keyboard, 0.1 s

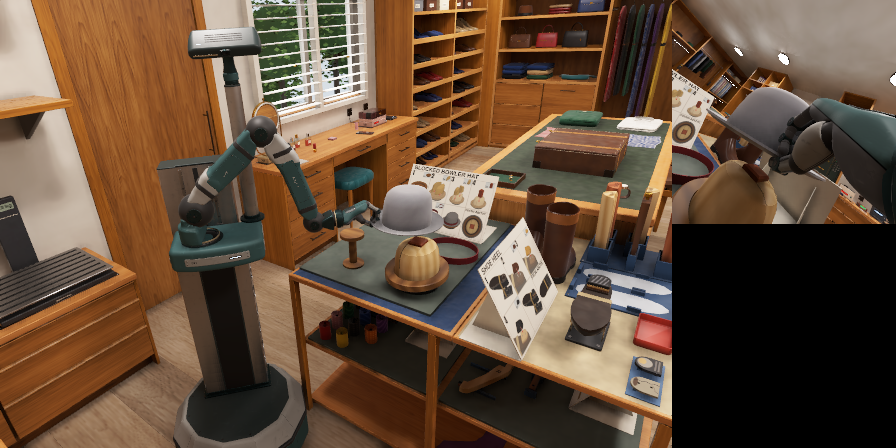R 114 660 1442, 79 58 17, 59 -81 0, 0, tips 12 26 125, 19 33 100, 5 36 102. Base. Camera 1698, -3 42 91, 100 6 0

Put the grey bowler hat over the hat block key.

> d5 f6 s3 e1
